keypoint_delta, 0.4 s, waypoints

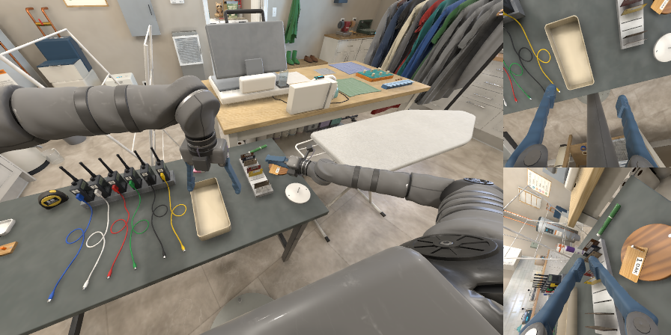R 84 532 562, -73 32 61, 56 79 24, 8. L -109 395 300, 0 100 0, 100 0 -6, 124. Camera 628, 0 72 69, 100 0 0

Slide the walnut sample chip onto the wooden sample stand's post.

R488474553477541427484534451 L500500500500500500500501500
